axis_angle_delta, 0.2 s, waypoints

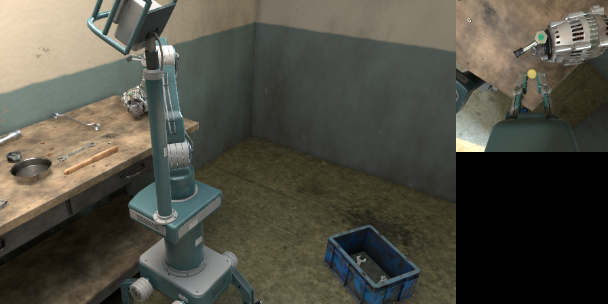R 488 -287 1111, 26 20 -94, 66 -76 2, 14. Base. Camera -893 938 1748, 50 -71 -49, -81 -58 1

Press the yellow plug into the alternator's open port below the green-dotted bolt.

position: 0.4 -0.2 -1.2; rotation: -0.70 -0.28 -0.66 0.4; gripper: 0.0
base: 0.0 0.0 0.0
